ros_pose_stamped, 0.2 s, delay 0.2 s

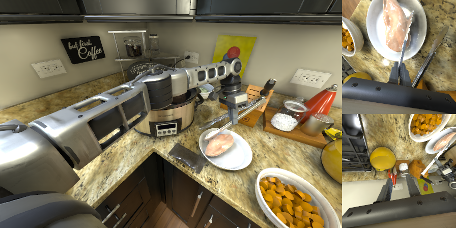R 389 -339 285, 68 19 -70, -27 96 0, 36. L 572 -7 103, -12 -35 -93, 76 57 -32, 5. Base. Head 28 38. Camera 115 41 435, 70 37 -62, 47 -88 0
right_pose: {position: {x: 0.3886, y: -0.3392, z: 0.2849}, orientation: {x: -0.127, y: 0.915, z: 0.051, w: 0.381}}
right_gripper: {position: 0.0359}
left_pose: {position: {x: 0.5717, y: -0.0070, z: 0.1033}, orientation: {x: 0.422, y: 0.887, z: -0.188, w: 0.020}}
left_gripper: {position: 0.0054}
base: {forward: 0.0000, left: 0.0000, turn_left: 0.000}
head: {pan: 0.488, tilt: 0.664}

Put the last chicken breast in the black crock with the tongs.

right_pose: {position: {x: 0.3896, y: -0.3394, z: 0.2846}, orientation: {x: -0.127, y: 0.915, z: 0.052, w: 0.380}}
left_pose: {position: {x: 0.5765, y: 0.0044, z: 0.1102}, orientation: {x: 0.361, y: 0.912, z: -0.191, w: 0.045}}
left_gripper: {position: 0.0000}
